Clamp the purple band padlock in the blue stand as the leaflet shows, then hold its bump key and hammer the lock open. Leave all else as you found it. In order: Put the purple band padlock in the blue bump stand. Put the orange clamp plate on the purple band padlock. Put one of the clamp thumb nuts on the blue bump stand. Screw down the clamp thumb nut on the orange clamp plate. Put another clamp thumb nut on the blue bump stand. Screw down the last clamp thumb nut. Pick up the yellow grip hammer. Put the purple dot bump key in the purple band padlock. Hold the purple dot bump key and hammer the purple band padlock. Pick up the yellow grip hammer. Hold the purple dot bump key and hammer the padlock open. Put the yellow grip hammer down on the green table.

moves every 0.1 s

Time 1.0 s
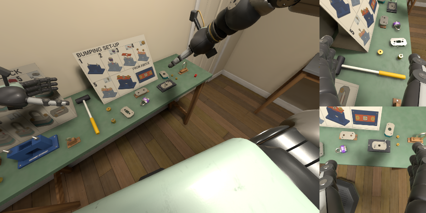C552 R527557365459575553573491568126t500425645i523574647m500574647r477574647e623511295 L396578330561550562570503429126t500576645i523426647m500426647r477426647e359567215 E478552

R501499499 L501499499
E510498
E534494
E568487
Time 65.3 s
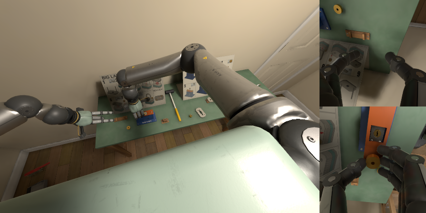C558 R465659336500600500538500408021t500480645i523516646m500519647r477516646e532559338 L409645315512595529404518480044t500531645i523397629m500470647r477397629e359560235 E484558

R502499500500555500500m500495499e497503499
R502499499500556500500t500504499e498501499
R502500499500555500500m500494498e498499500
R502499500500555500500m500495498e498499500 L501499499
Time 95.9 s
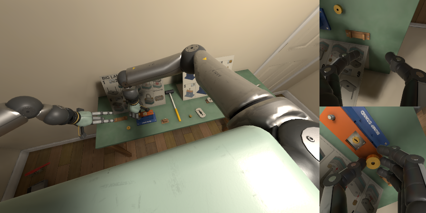C558 R465661336500600500456500410021t500480645i523516646m500519646r477514646e532560337 L409646314512595529404518480044t500531645i523397629m500470647r477397629e359561235 E484558

R502499498500553499500e498504499
R501499498500553500500m500497499e498499500
R501499499500552500500t500506498i500499500m500496499r500499500e500499500
R501499499500552500500t500507498i500498500m500495499r500498500e497502499
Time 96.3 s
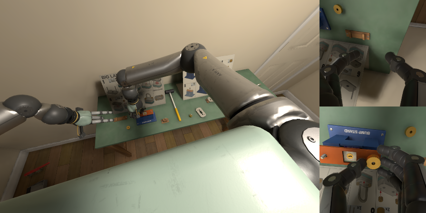C558 R465659336501600500405501468021t500481644i523516646m500520646r477514646e532559338 L408645314512595529404518480044t500531645i523397629m500470647r477397629e359560235 E484559

R501499499500553500500t500507498e499502499
R501499499500553500500m500494499e497496500
R501499499500552500500
R500499499500553500500t500505499m500495499e498501499
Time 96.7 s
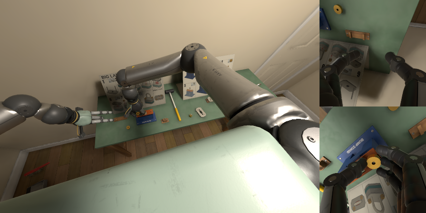C558 R465659336501600500411501545020t500482645i523515646m500520647r477513646e532559338 L408644314512595529404518480044t500531645i523397629m500470647r477397629e359560235 E484559

R501499500500553500500t500504499e498502499
R501499500500552500500t500501500i500502501m500497499r500502501
R502499500500550500500e501513499
R502499500500532500500
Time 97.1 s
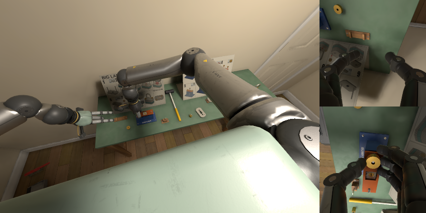C558 R465660336501600500464501593021t500480645i523516646m500520647r477514646e533563337 L408645314512595529404518480044t500531645i523397629m500470647r477397629e359560235 E484558

hold
Ri500501500m500498500
hold
Rt500501500
Rm500499500
Rt500499500m500500499
Rm500501500r500501500
Rt500499500i500501500r500502500
Rt500499500i500502500m500502500r500502500
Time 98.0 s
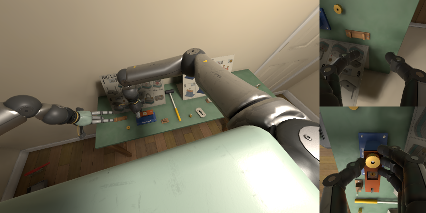C558 R465660336500600500467500594024t500479646i523517647m500521647r477515647e533563337 L408645314512595529404518480044t500531645i523397629m500470647r477397629e359560235 E484558

Rt500497500i500504500m500503500r500504500
Rt500494500i500507500m500507500r500509500
Rt500495499i500507500m500505500r500509500
Rm500502500
